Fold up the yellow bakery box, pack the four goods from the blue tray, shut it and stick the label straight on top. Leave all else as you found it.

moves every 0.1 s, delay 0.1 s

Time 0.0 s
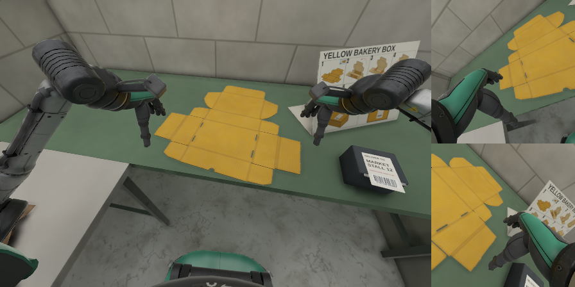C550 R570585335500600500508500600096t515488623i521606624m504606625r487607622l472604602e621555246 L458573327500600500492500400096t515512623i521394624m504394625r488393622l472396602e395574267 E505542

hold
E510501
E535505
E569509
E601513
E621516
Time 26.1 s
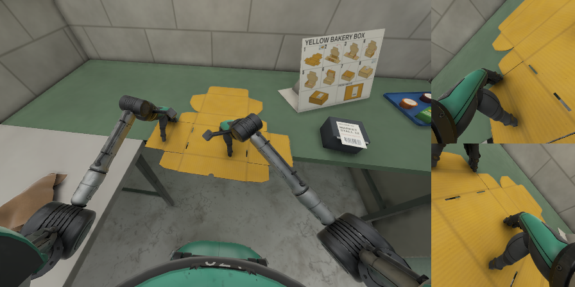C552 R510624346499600501477499597096t515490623i521606624m504607625r487607622l472604602e569596259 L450621366500600498480498402096t515512623i521396625m504394626r487393622l472396602e421594265 E504546

Rt501502500m500496500 L500503500m500502500e531511497
Li500497499e518506498
Li501496498
Rt501503501 Li501496498
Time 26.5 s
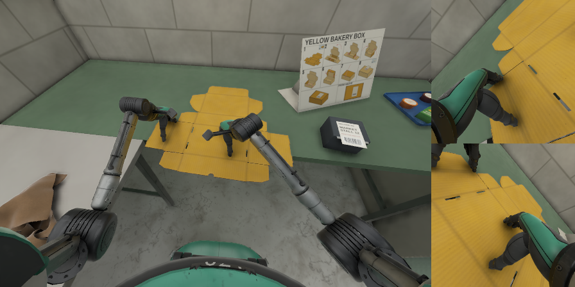C552 R510624346499600501477499597096t515490622i521606624m504605625r487607622l472604602e569596259 L450621366500600498480498402096t515512623i521396625m504394625r487393622l472396602e429597264 E504546

Rt501502501m500498501 Li501496498
hold
Rm500499501 L500502500t500494502i500499500m500503500r500502500l500501501
R500506499500501500500 L500495500499501500500t500487502i500506501m500507500r500507500l500505503
R500510500499502500500 L500485501500502500500t500484501i500511500m500512500r500512500l500508504
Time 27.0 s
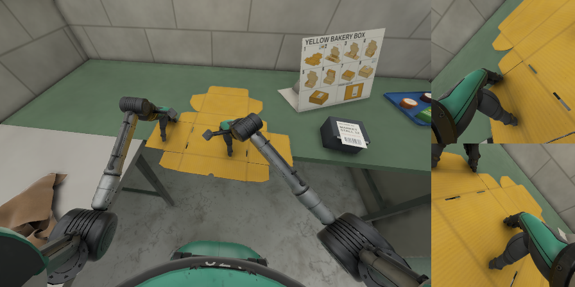C552 R510624346499600502478498598096t515490623i521606624m504605626r487607622l472604602e569596259 L450620365500600497480497402095t515506624i521398625m504396625r488396622l472397603e429597264 E504546

R500511499499502500500m500500501 L500481502503507499500i500512500m500506500r500512500l500508504
Rm500501501 L501483503507513498500t500491499i500510499m500499500r500512500l501508504
Rt503503501m499502500 L501487504509516497500i500511500m500494500r500512500l501507503
R500511499 L501488505509517496500t500492500i500506500r500511500l500510502
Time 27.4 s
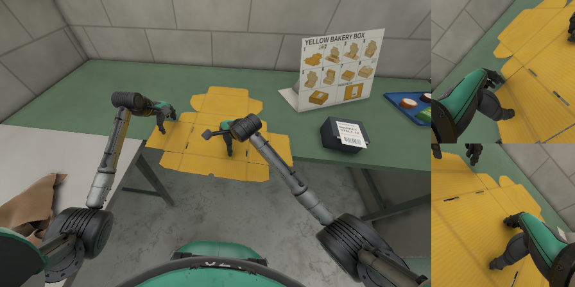C552 R509624346499600502480498598096t514489623i521606624m505605626r487607622l472604602e568596259 L450613367502600506464506407072t515492624i521413625m504398625r488412622l473408608e426596264 E504546

Rt504503501m499502500 L501488505509517496500i500506500r500505500l500505501
L501488505509517497500i500501500m500502500r500496500l500499500
L501489505509517497500t501484499i500508500m500506501r500495500
Rt505502500m499503500 L500490507509517496500t499500500i500502500m500504500r500503500l500505500
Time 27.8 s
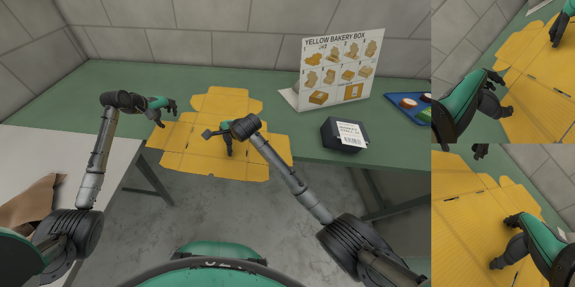C552 R509624346499600501479498598096t514490623i521606624m504605625r487607622l472604602e568596259 L451608369509598518443520420060t515484624i521419625m504399625r488413622l473410609e422595264 E504546

R500510498503500499500 L501492509510517495500t500503500m500507500r500505500l500504500
R500509497508501498500t506502500m499503500 L502493512510516494500m500511499r500505500l500504500
R500508496511501498500 L503496515510515492500m500512500l500501500
R500508496512500498500t506503501m499503500 L504499519511514490500t500501500m500512500l500502500
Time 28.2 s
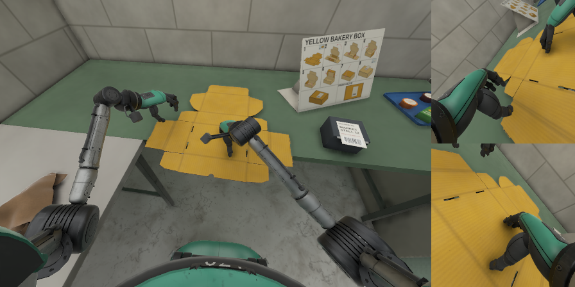C552 R509624346501599510479490597096t514489622i521606624m504607625r487607622l472604602e570597256 L452604373523593528429536440056t515486624i521420625m504411625r488419622l473416609e420593268 E504546

R500508497512500498500t507503502m499502501 L505502522511513489500t500490499i500505500m500501500
R500508497512501499500 L504504524510512489500t502474495i500513498m500503499
R499508497513501499500t506503501 L504505525510512489500t500502500i500499500m500504500
R499508497512500498500t507502500 L504507525511512489500
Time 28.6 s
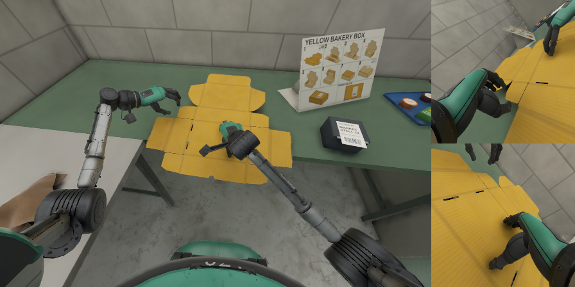C552 R509623345504596527479474594096t514489623i521606624m504608626r487607622l472604602e572599250 L455605383543583535427555460034t516471622i521428624m504416625r488419622l473417609e424588277 E504546

R500508498508500499500 L506514521509509491500
R500509500504500500500m500499500e504501494 L509523515506507493500
Re502500497 L512526507503504496500
R500509501 L515523501
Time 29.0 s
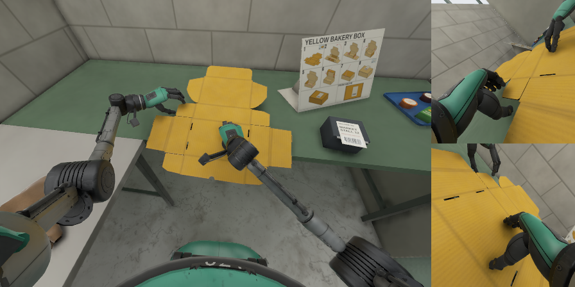C552 R509623345505594534478468592096t515489622i521606624m503608625r487607622l472604602e573600248 L459611389557573538430567475052t515486624i521420625m504419625r488419622l473417609e429579288 E504546

L519517497
Rt507502501m501498500 L521510497500500501500
R500510503496501501500m501497500 L517506498
R501511504490501502500t508502501 L510504500499500502500
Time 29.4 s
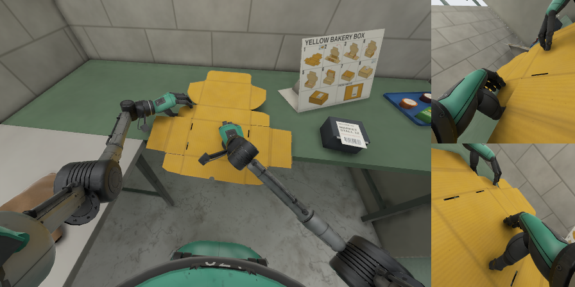C552 R509623345505595531478471593096t515488622i521606624m504607625r487607622l472604602e573599249 L466615388556573539430567475054t512489624i521420625m504419625r488419622l473417609e432581287 E504546

R501512504486501503500 L507502502498499502500
R500512504485500503500 L507501503499499502500t505496501
R500513504485500503500 Lt506495501
R500513503485500503500t507504501 L504500502499500501500t506495501
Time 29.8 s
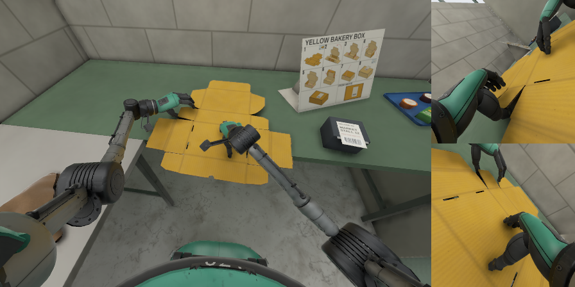C552 R510624346502599510479490597096t516487622i521606624m504606625r487607622l472604602e570597256 L468615389554575538428565475054t513489624i521420625m504419625r488419622l473417609e433582286 E504546

R500512501489500502500 L508494501497500505500t505495501
L513484501496500511500
L520480500495499514500
Rt504503500m501500501 L525482499495499515500e497500500
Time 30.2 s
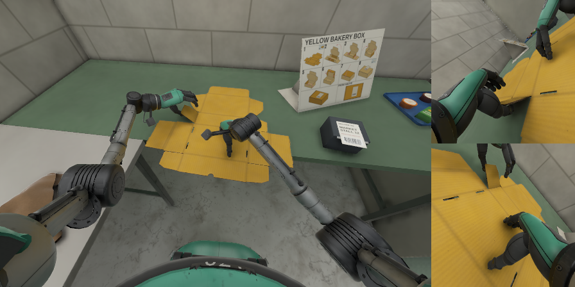C552 R510625346500600501479499598096t517489623i521606624m504606625r487607622l472604602e568596259 L473610388544583534420553472050t518485625i521420625m504420625r488419622l473417609e433583285 E504546

L528489498494500515500t500499499e498496504
Rt505502500m501499502 L529494498494500515500t499499499
Rt504503500 L530500499495500515500t499499499
Rt502503501 L530504499495500515500e510489511
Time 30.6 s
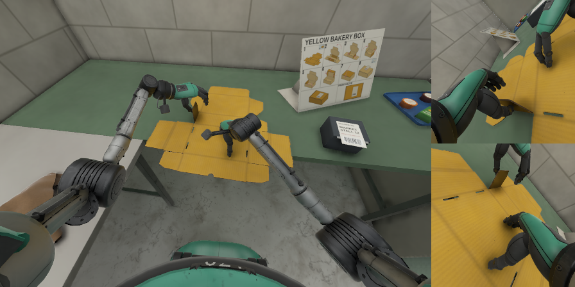C552 R510624346500600502480498598096t517489622i521606624m504606625r487607622l472604602e568596259 L484608387524593527411532468052t516486624i521420625m504420625r488419622l473417609e434581288 E504546

Rt502503500 L529509498495500515500t499499500e509486512
L526514498495500514500e511487512
R499511499t503504501 L522519498495500512500
L519521498496500510500
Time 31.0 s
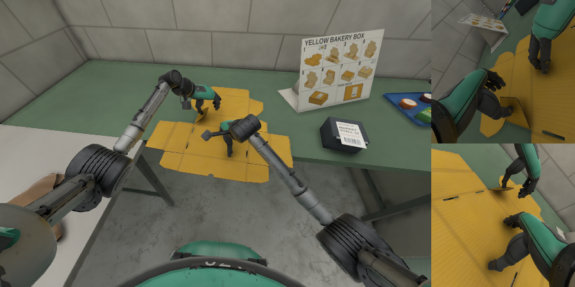C552 R510625346500600502480498598096t516488622i521606624m504606626r487607622l472604602e568596259 L494613385504598520407511466052t515487624i521420625m504420625r488419622l473417609e439576293 E504546

L513515499498500506500
Rt502504501m501500500
hold
hold
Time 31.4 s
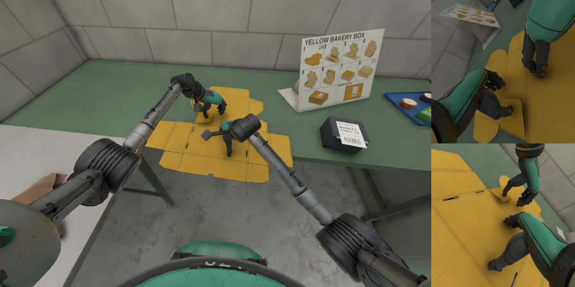C552 R509625346500600502480498598096t517488622i521606624m504606625r487607622l472604602e568596259 L497617385498598518406505466052t515486624i521420625m504420625r488419622l473417609e442575293 E504546

hold
Rm501500501
hold
L500502502
L500503503499500500500
hold
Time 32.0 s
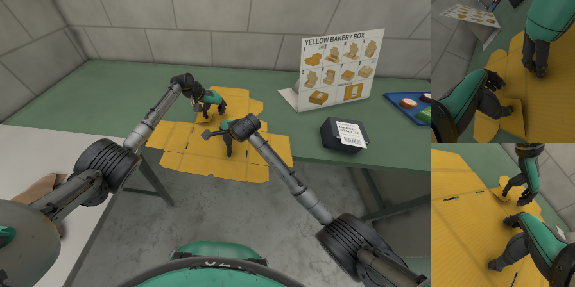C552 R509625346500600502480498598096t516488622i521606624m504606625r487607622l472604602e568596259 L497617385499598518406505466051t515486624i521420625m504420625r488419622l473417609e443574294 E504546

hold
Rt501504501 Lt500501500
hold
Rm502500501
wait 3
L491490503502500495500
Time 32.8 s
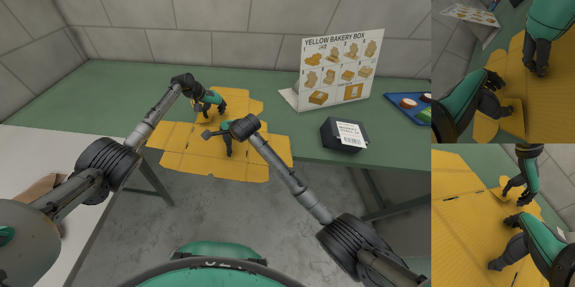C552 R509625346500600502480498598096t516488622i521606624m504606625r487607622l472604602e568596259 L497617385499598518406505466052t515486624i521420625m504420625r488419622l473417609e443574294 E504546

L482479505504500489500
L473473506504500485500
R499509499m501501500 L468473505502500484500
R500502499 L461474502501499483500
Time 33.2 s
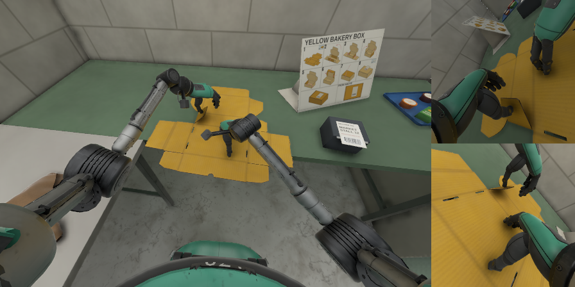C552 R510624346500600502480498598096t516488622i521606624m504607625r487607622l472604602e568596259 L488607386517596523409524467052t515487624i521420625m504420625r488419622l473417609e435577291 E504546

R500494501499498500500t500504501 L458478496500498483500
R499491508500492500500 L464489478499498485500
R499491514500485500500t499499501m500499500 L474499459498499488500
R501496517500481500500t499497500m499499500 L482507448498499490500
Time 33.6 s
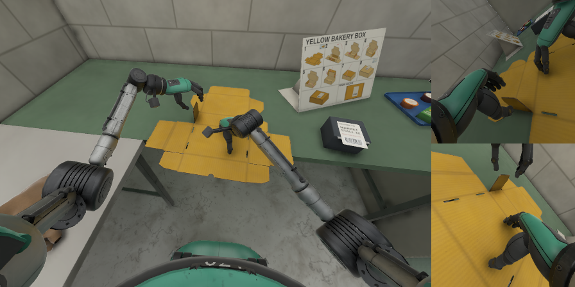C552 R509622348500600500470500595096t517491623i521606624m505607625r487607622l472604602e569594262 L475601377536590523417542464052t515487624i521420625m504420625r488419622l473417609e424585279 E504546

R501497518501481501500t499497500 L487509447498499491500
R501499519501481501500 L492511447498499493500
R501500519500482500500t499499500 L498511446499499494500
R501503516500485500500 L504512445500499495500
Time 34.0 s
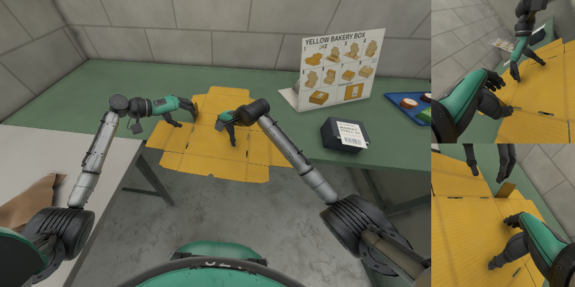C552 R510622356500600500445500583096t515488623i521606624m504606625r487607622l472604602e571589269 L471605355545586523423551462052t515487624i521420625m504420625r488419622l473417609e417595258 E504546

R500506511501489500500 L508512445501499496500
R500510505501494500500 L509512446501499497500
R500512501 L510512446501500497500
R500514500 L510512446501500497500
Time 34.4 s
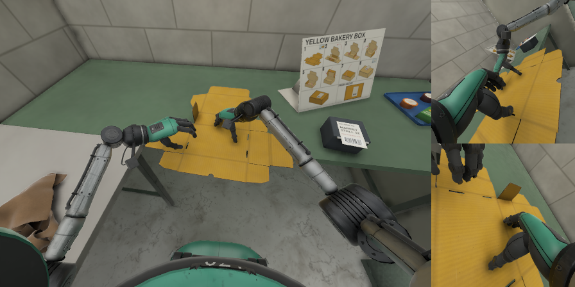C552 R509625360499600501436499577096t515487623i521606624m504606625r487607622l472604602e570587271 L474609333549583526426555462052t515487624i521420625m504420625r488419622l473417609e415599234 E504546

R501516499 L510515449501500497500e508499445
R502517499 L513526460501502496500
Rm500502500 L517536474500505496500
Rt501503501 L520535494500505497500
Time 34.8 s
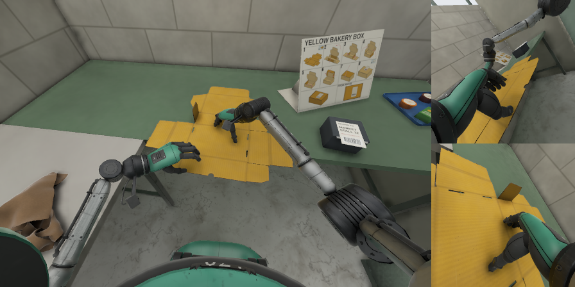C551 R509625361499600502436498577096t514486622i521606624m504605625r487607622l472604602e570587273 L480619316554580526428560465052t515487624i521420625m504420625r488419622l473417609e420599217 E504546

L521526508500504499500
Rt501504502m500503501 L519508515
Rt501505502 L515491515
R502516498m500504501 L509478513
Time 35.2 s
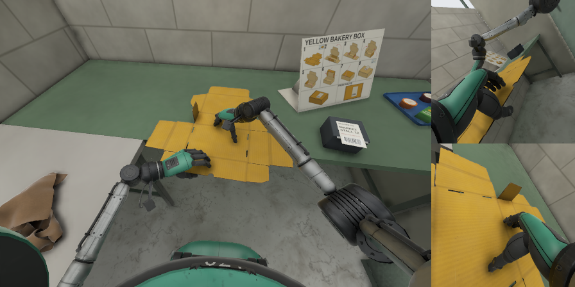C552 R509625361499600502436498577096t515486622i521606624m504605625r487607622l472604602e570587272 L488623320556579524427561468055t517489624i521420625m504420625r488419622l473417609e423601222 E504546

Rt501506502 L505471512500499500500t498497500
Rm500504501 L504470515499498502500t496494500
L505471519499497503500t495492500
Rt502506502 L506474524498495505500t495491500
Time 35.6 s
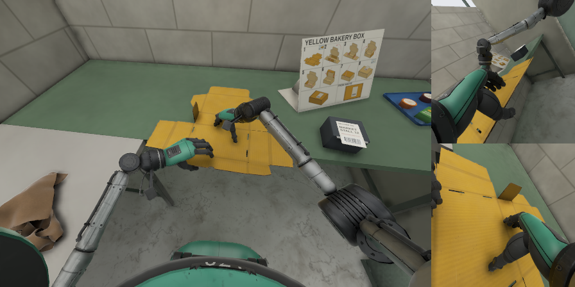C551 R509625361499600502436498577096t514486622i521606624m504605625r487607622l472604602e570587272 L489612324553581525427559465058t517492624i521420625m504420625r488419622l473417609e422602228 E504546

Rm500504500 L507479528497494506500t496490500e506503528
Rt502507502m500505500 L507485532496493507500t497490500
L508491534495492508500t498491500
L508498535494492509500t497489499
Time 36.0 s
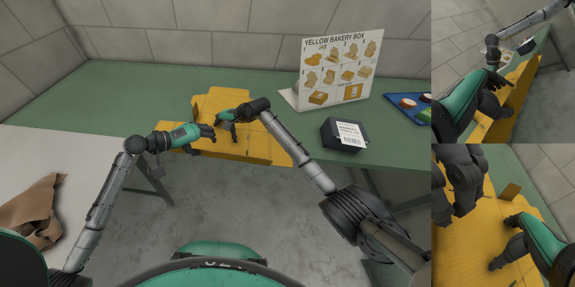C551 R510625361499600502436498577096t515486622i521606624m504606625r487607622l472604602e570587273 L491606335542587525425549455055t515490625i521420625m504420625r488419622l473417609e424603240 E504546

Rt502507502m500505500 L508504535495493509500
Rt502508503 L507508531496494507500t497488499
L505511527496495506500
L504514523496496506500t497490499
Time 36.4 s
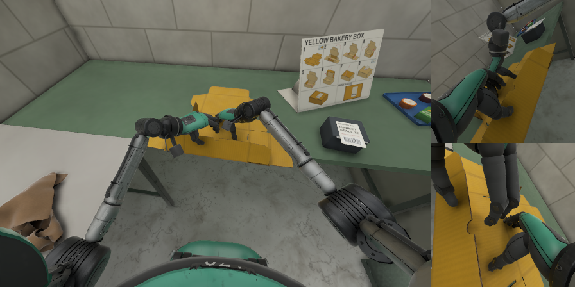C551 R509625361500600502436498577096t515487623i521606624m504608625r487607622l472604602e570587273 L494609346531593521425537445050t516485624i521420625m504420625r488419622l473417609e429602252 E504546

L503515519497497505500
Rt502508502m500502500 L502513514t495491499
Rm501501500 Lt492490499
Rm501500500 Lt490489499
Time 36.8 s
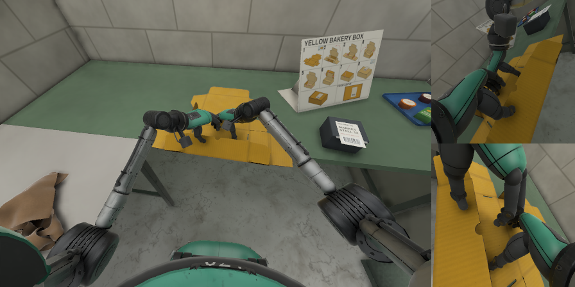C551 R510625361500600501436499577096t514488623i521606624m503610625r487607622l472604602e570587274 L494610350525595519425531442054t520489624i521420625m504420625r488419622l473417609e431601258 E504546

Rt504508502m501499500 Lt489488499
Rm501498501 L500511507501500499500t488487499
Lt487487499
Rm501497501 Lt487486499
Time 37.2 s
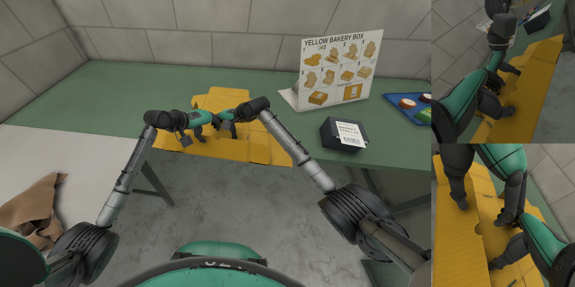C551 R510625361500600501436499577096t514487622i521606624m504610625r487607622l472604602e570587274 L494610350525595519425531441054t519489624i521420625m504420625r488419622l473417609e431601258 E504546

Rt504508502m501496501 Lt486486498
Lt486485498
Rt504507502m501495501 L500511508t485485498
Rt504507502m501494501 L500510508t485485497
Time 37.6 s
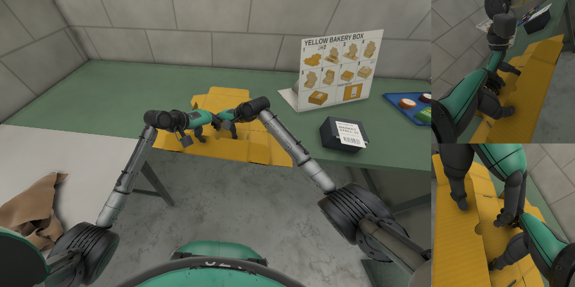C551 R510625361500600501436499577096t515487622i521606624m504609625r487607622l472604602e570587274 L494610350525595518425531441054t518489625i521420625m504420625r488419622l473417609e431601258 E504546

Rt504506501 L497503501503501498500t485484497
Rt504505501m501494502 L494493492504501496500t486485497
Rt504505501 L489482486506500494500t489489497e492504477
Rt504505501m500494502 L486476483506499493500t496495499
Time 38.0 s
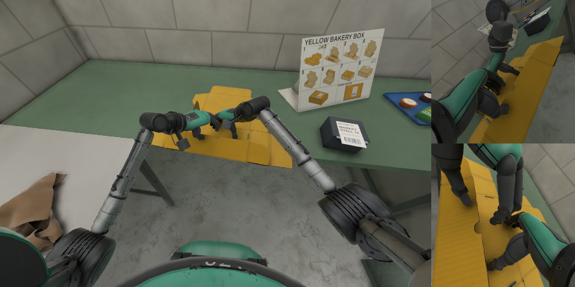C552 R509625361500600501436499577096t515486622i521606624m505607625r487607622l472604602e570587273 L492606345528593522427536442040t504475622i521420625m504420625r488419622l473417609e429602251 E504546

L480475483505497493500t499501500
L473478483505496493500t501504501
L463488483505494494500t503507501
Rm500494502 L454499483505493494500t509510502e485498453
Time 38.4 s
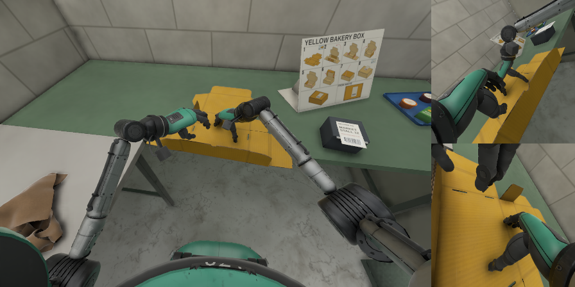C552 R510625361500600501436499577096t515486622i521606624m505607625r487607622l472604602e570587272 L482598338535588532434547442043t505478623i521420625m504420625r488419622l473417609e423602238 E504546

L449508484505492494500t510509502e489495448
L450515484505491495500e493492447
Rm500493502 L460525489505492496500e499492455
L471534496504494496500t501501500
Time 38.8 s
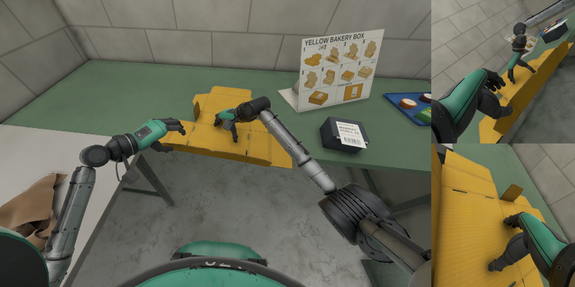C551 R510625361500600502436499577096t515486622i521606624m504607625r487607622l472604602e570587273 L463603332538582543445557439052t515486625i521420625m504420625r488419622l473417609e420600218 E504546

L483525510
L491507525501500499500
Rm500493501 L501494533500505500500
L508492533500509500500
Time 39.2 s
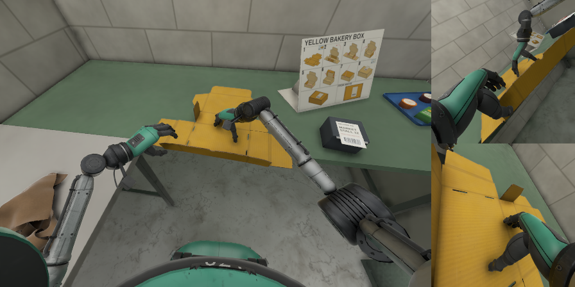C552 R510625361500600502436499577096t515486622i521606624m504607625r487607622l472604602e570587273 L459607339540580545447560441052t515487625i521420625m504420625r488419622l473417609e419600223 E504546

Rm500493501 L515493528499512500500
L520493521499515500500
Rm500492502 L524493511500518500500
L527493501500519500500t501496500
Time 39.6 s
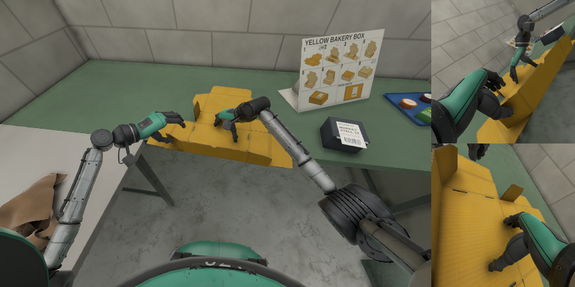C552 R510625361500600501436499577096t515486622i521606624m504607625r487607622l472604602e570587273 L467604347548580535435560453055t514490625i521420625m504420625r488419622l473417609e416599240 E504546

L528495492499517501500
L527497485499516501500t502494500
L526501481499514501500t503494499
L524504479498512502500t504493499
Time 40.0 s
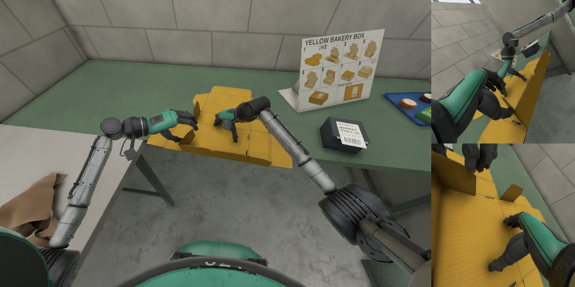C552 R510625361500600502436499577096t515486622i521606624m504607625r487607622l472604602e570587272 L478602340554581522425558470054t513488624i521420625m504420625r488419622l473417609e415598246 E504546

L521508477498509503500
L517512479498505503500
L500510493499498501500t503499501e503504487
Rm500492502 L479504512501489498500t502500501
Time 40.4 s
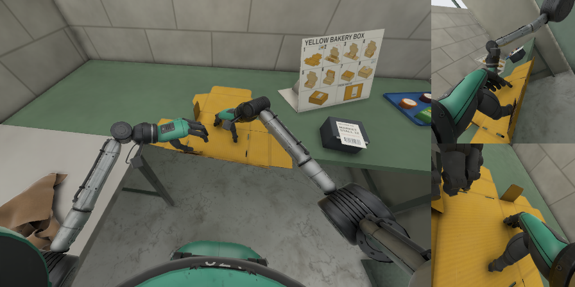C552 R509625361500600502436499576096t515486622i521606624m504607625r487607622l472604602e570587273 L483606332552584517420555474048t516483624i521420625m504420625r488419622l473417609e415599243 E504546

L465500524502483496500t501502501
L460499528502481496500t500503500
L459501523502481496500t500503500
L461504516503480497500t499503500
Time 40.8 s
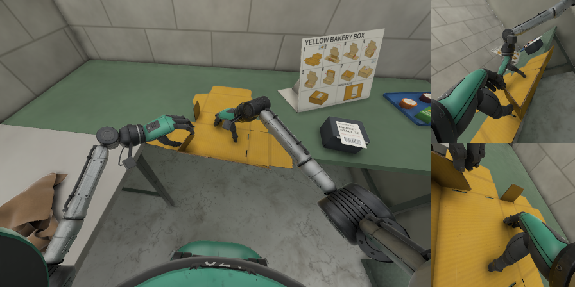C552 R509625361500600502436499576096t515486622i521606624m504607625r487607622l472604602e570587272 L468605342551580533433560457050t517485624i521420625m504420625r488419622l473417609e416599238 E504546

L466511504504480498500t498502500
Rm500491502 L470516493505480499500
L474525488506481500500
L479533490505482501500
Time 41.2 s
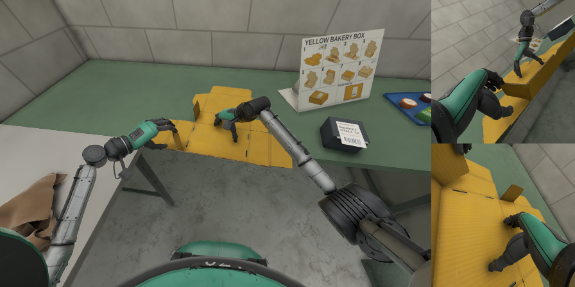C552 R510625361500600502436499577096t515486622i521606624m504607625r487607622l472604602e570587273 L454611341541575552449566444053t515487624i521419625m504419625r488419622l473417609e421601222 E504546

L491538500504485502500e519501478
L504537511503488504500e512502495
L512522518503493505500e508504507
L516505519503496506500e502504512
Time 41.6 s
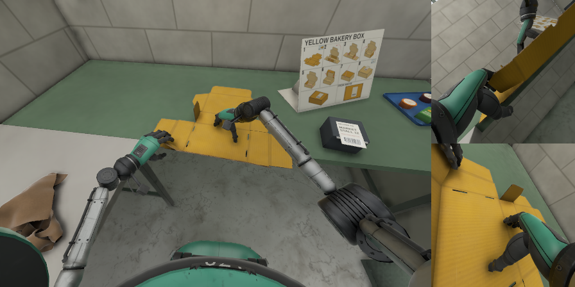C552 R509625361500600502436499576096t515486622i521606624m504607625r487607622l472604602e570587273 L453624344528574562456567440052t515487624i521420625m504419625r488419622l473417609e427602218 E504546

L515489514503499507500e493500509
L515480506503501509500e493499504
L517476501505503510500e500500501
L520476499506504511500
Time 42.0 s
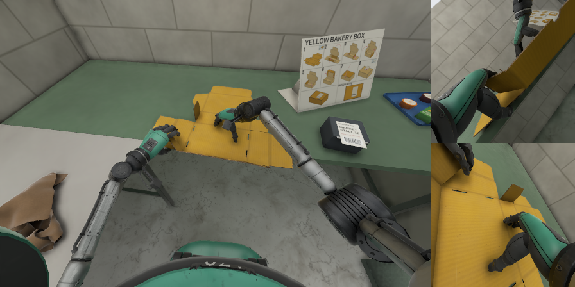C552 R510625361500600502436498576096t515486622i521606624m504607625r487607622l472604602e570587272 L459617347519573566448564444056t514491624i521420625m504419625r488419622l473417609e425602220 E504546

L523478499506506511500t502496500
L526480499505507511500t503493500
L528484499505507511500t504491500
L528488499505506511500t504490500
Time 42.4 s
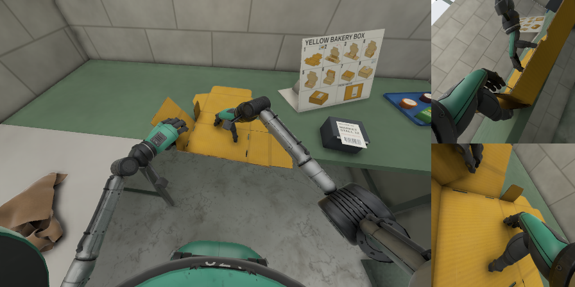C552 R510625361500600502436498576096t515486622i521606624m504607625r487607622l472604602e570587273 L468609346513570570434559454057t514492624i521420625m504419625r488419622l473417609e428603222 E504546

Rt504506501 L520493500504504508500t503490500e501501504
Lt502494500r500501500
Lt501491500i500503500m500502500r500506500
Lt501485499i500506499m500503499
